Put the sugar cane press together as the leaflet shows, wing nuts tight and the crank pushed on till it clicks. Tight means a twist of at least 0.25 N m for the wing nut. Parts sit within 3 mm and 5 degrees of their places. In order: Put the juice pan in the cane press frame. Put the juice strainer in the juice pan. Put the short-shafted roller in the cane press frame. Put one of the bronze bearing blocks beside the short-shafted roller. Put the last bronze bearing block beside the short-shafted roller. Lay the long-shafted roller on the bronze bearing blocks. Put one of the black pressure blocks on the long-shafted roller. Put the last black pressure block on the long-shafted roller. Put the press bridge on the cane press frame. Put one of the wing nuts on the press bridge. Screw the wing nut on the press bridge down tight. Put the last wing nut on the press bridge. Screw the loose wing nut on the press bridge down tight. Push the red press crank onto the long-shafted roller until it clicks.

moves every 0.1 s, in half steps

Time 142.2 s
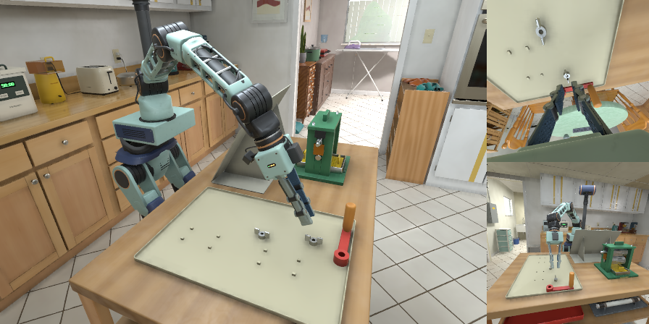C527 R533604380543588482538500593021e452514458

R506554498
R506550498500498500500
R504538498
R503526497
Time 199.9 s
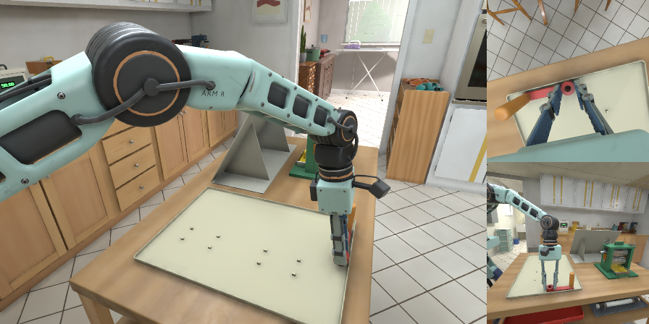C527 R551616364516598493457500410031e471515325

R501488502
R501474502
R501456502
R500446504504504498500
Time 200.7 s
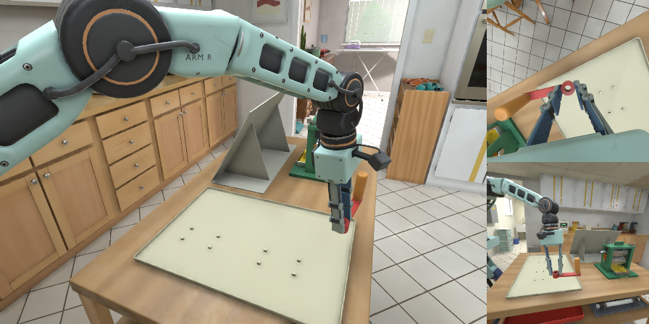C527 R551599371517598504440514422031e468507322

R501476539537544500500
R500480537536544502500
R501482534536544504500
R501484534537544506500
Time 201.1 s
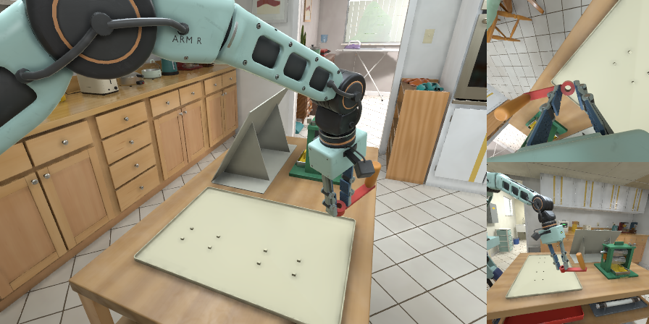C527 R551595380521594526415531458031e466502318

R501484534537542510500
R500486537538542512500
R502486536536540513500
R500488537537540515500
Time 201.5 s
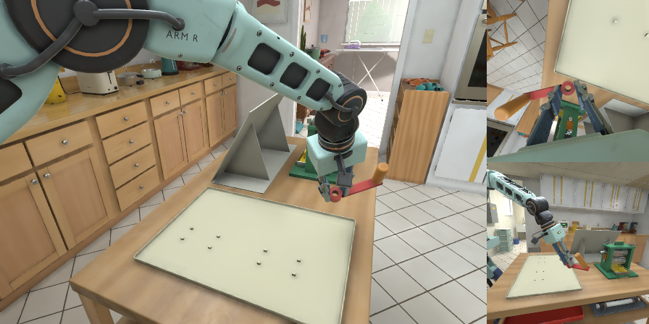C527 R552592388523586545404528495031e467499313

R500488537538538519500
R500488537539538520500
R502490536540536522500
R500490537538534523500
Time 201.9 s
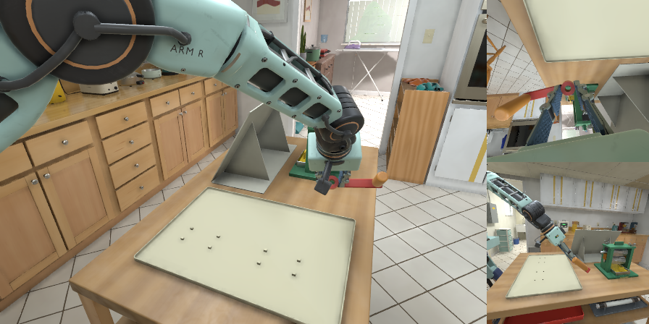C527 R552590396525575562405508529031e469500308

R500490537539532525500
R501488539540532527500
R500492537538530529500
R501492539538528529500
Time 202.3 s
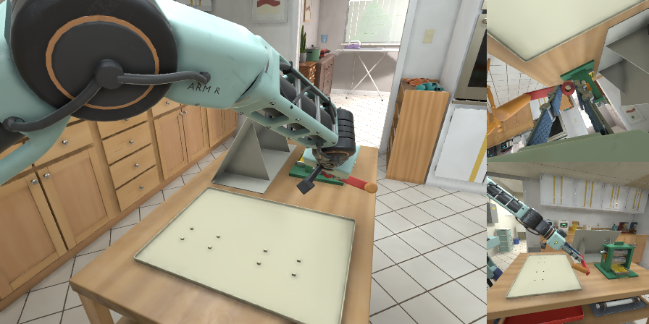C527 R552588403526562574414481547031e474505301

R501492539539526531500
R502494536540524533500
R502494536540522533500
R501494539541520535500
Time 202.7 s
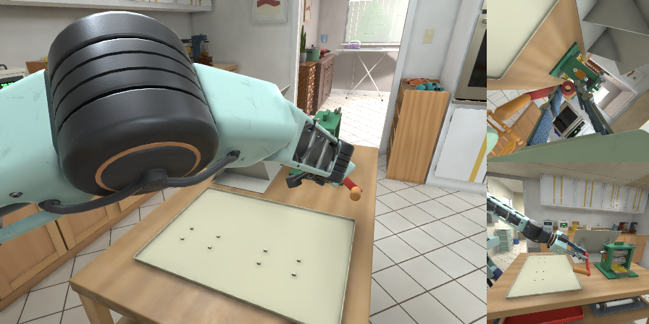C527 R553587412528543586436442550031e481517293

R501494539540516537500
R501496539540514537500
R503496538540512537500
R503498538541512539500
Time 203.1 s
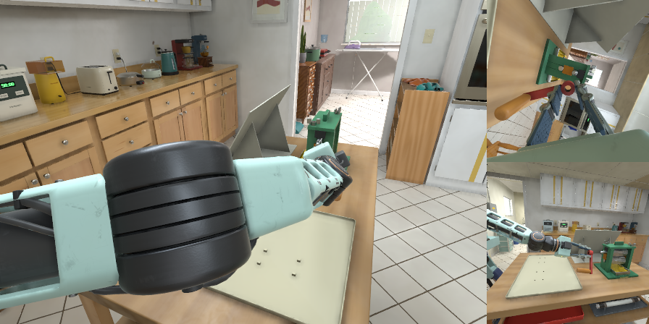C527 R554586421527524593463413533031e487534290

R502500540539508540500
R503502544539506540500
R507508552536504539500
R509514553531504532500
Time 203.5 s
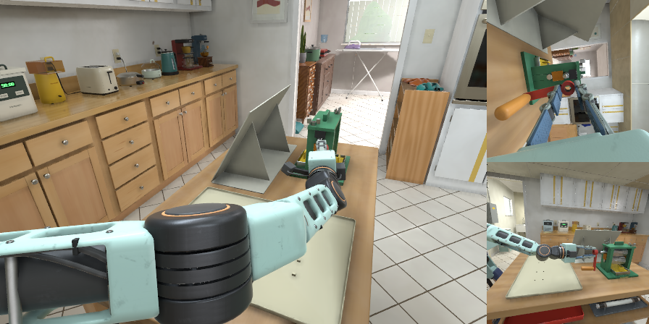C527 R555587429526507596489401511031e488551296

R508518549522502521500
R509520537511500511500
R505514522504500505500
R502508510
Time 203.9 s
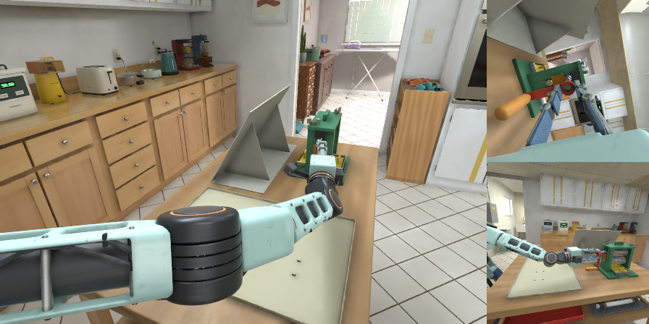C527 R557591437526499597500400499031e485560307

hold
hold
hold
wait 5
R492496508
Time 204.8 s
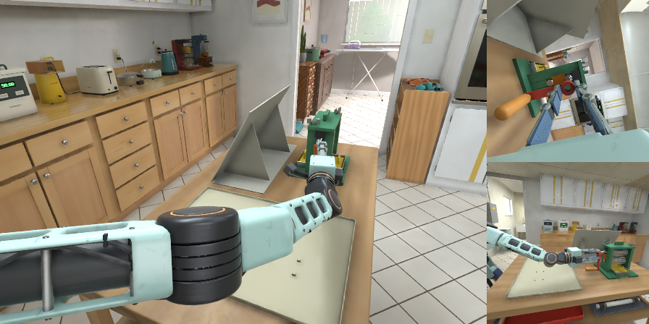C527 R557591437526500597500400500031e485561308

R485494515499500498500
R484494518
R489494515
R493498509
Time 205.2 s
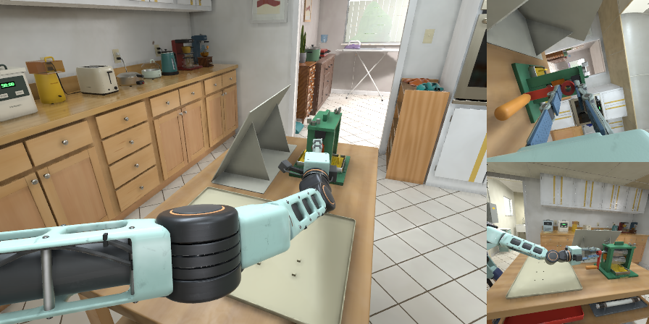C527 R555590441526500596499400500031e485560309

hold
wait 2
R500498500
hold
R500496500
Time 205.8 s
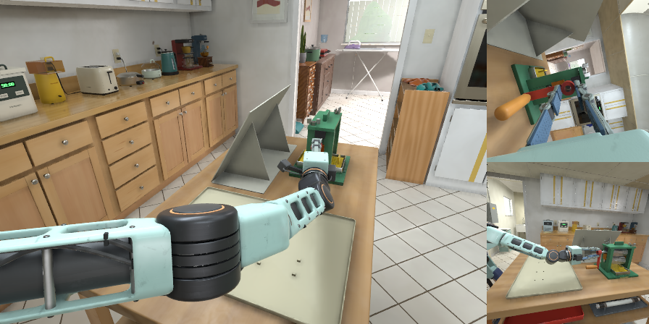C527 R554590441526500597499400500031e485561309

hold
hold
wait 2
R502500504
R504500509
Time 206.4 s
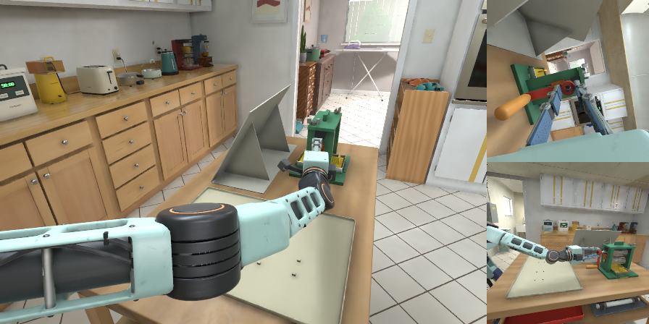C527 R555590442526500597499400500031e485560309

R505500511498502501500
R504498509
R504496509500500500500
R504498509
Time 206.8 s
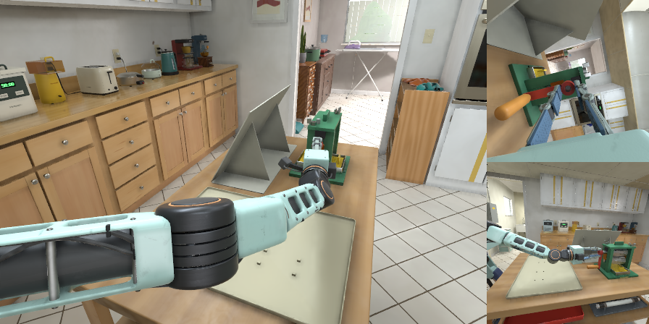C527 R555590444527501596500400501031e484560313

R504498509
R504498509
R504498509
R504498509
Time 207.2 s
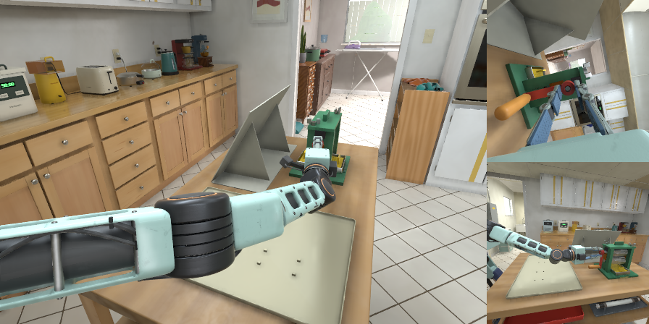C527 R556590446526501596499400501031e483561316

R505498511
R505498513
R500498500
hold
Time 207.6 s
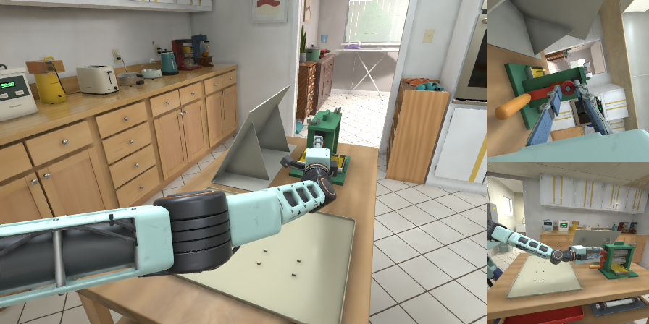C527 R557590446527500596499400501031e482561318

hold
hold
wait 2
R497498497
R496498495
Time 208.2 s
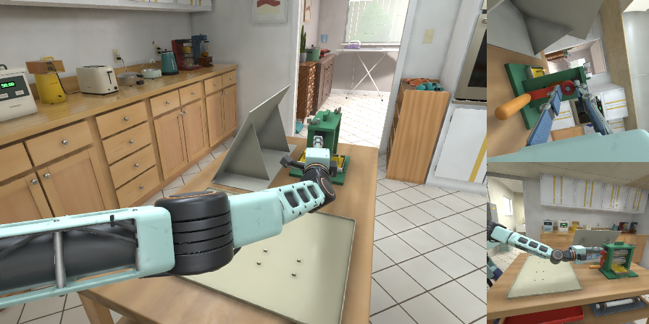C527 R557590446527500596499400501031e482561317

R494498492
R495498489
hold
hold
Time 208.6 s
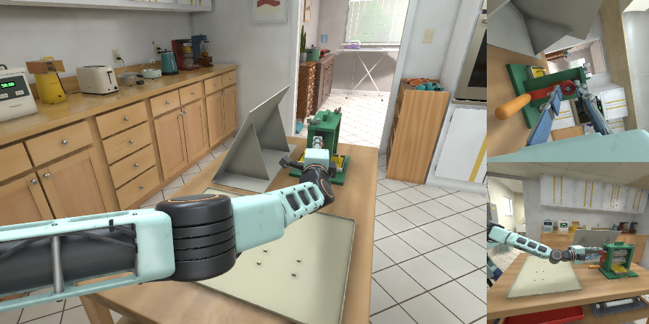C527 R556590445527500596499400501031e483561315

hold
R499498498
hold
hold
hold
R500498500
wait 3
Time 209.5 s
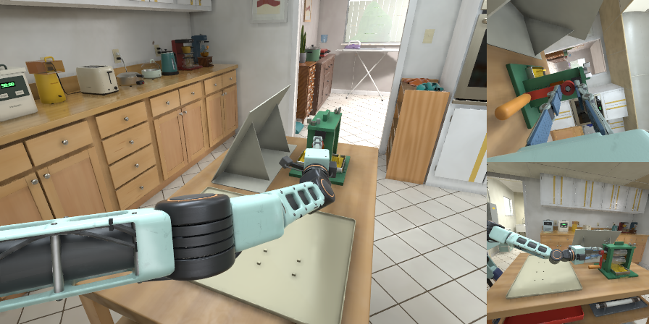C527 R556590445527500596499400501031e483561316

R500498500500500500513
hold
hold
hold
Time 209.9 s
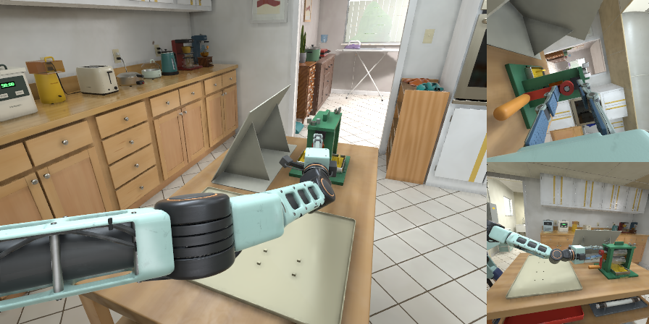C527 R556590445527500596499400500045e483561316

hold
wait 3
R499502498
R499504498
hold
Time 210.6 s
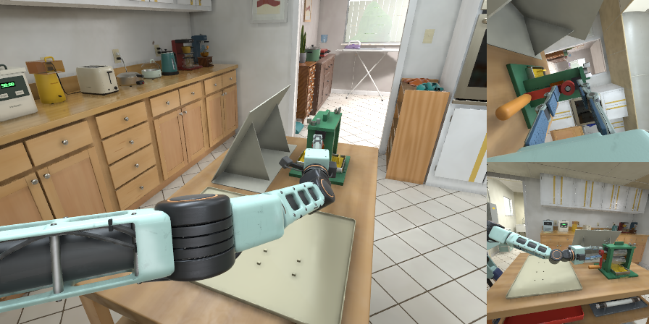C527 R556590445527500596499400501045e483561315

hold
R499500498
R497500488
R493500473
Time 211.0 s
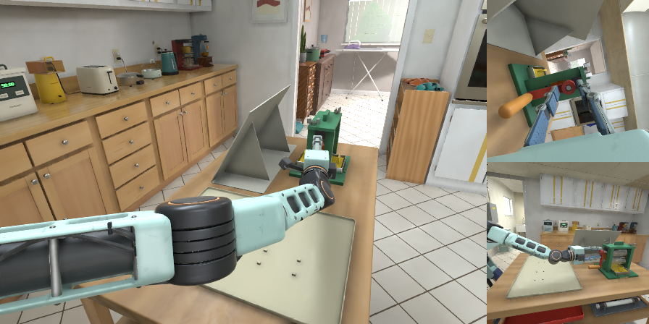C527 R555591444527500596499400501045e484561314

R487500449
R481494430
R478472416
R477448414
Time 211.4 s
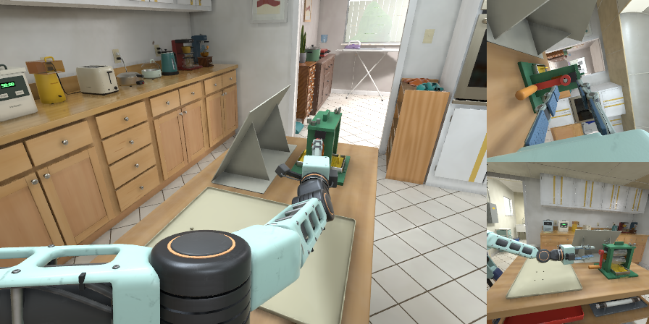C527 R552587428528500596499400501045e488559294

R480434432
R486432456
R491448478
R495468487
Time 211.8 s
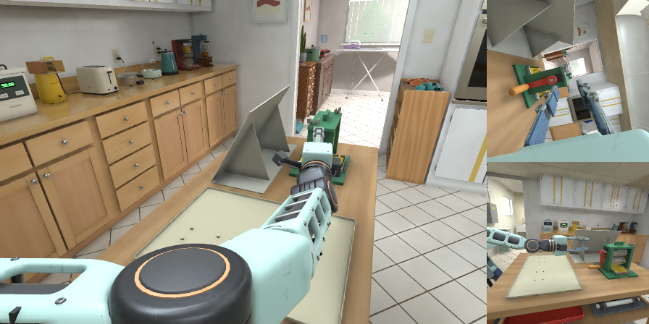C527 R549575419527501596499400501045e488551279

R498484494
hold
hold
hold
R500510506500500500460
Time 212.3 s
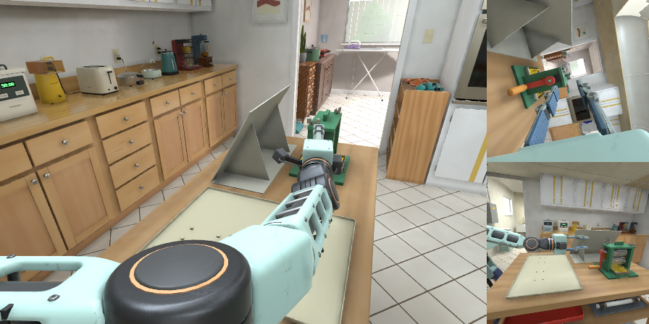C527 R548573419527500596499400501045e488549278

R502520514500500500460
R506534526500500500460
R508544535500500500467
R510548544
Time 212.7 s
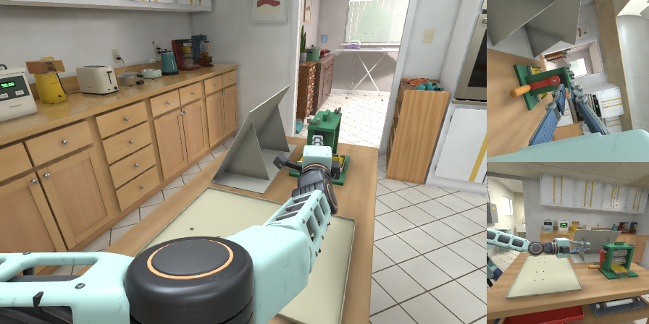C527 R550580424526500596499400501007e488553285

R511546547
R514540548
R515534550
R515524550
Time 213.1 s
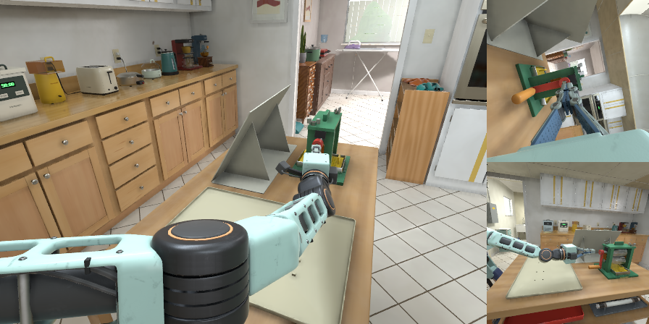C527 R553588434526500597499400501000e487559299

R514516548
R510508533
R505502517
R507500510
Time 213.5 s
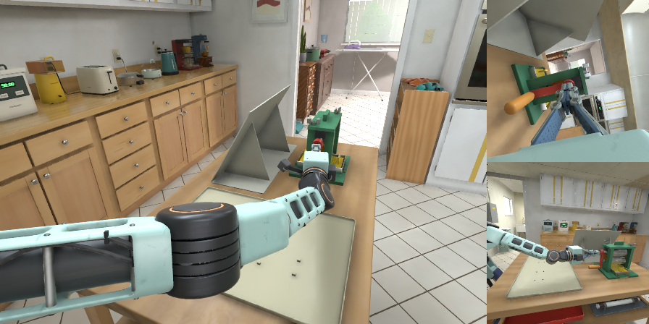C527 R554590442526500597499400501000e485561310

R505500511
R504500509
R505498507
hold
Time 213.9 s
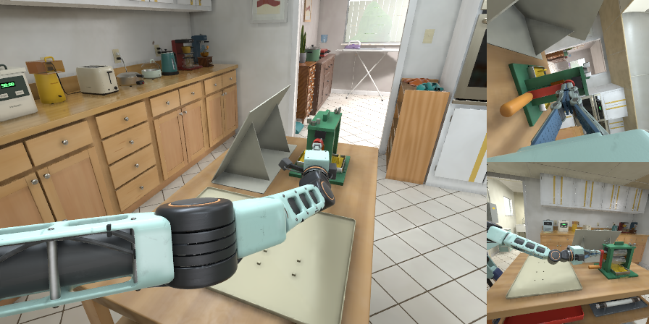C527 R556590444527500596499400501000e484561313

R502500504
hold
hold
R500500506
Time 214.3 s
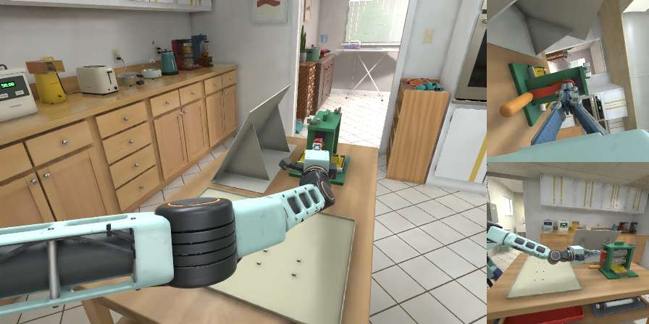C527 R556590444527500596499400501000e484561313

hold
R502500506
R502500506
hold
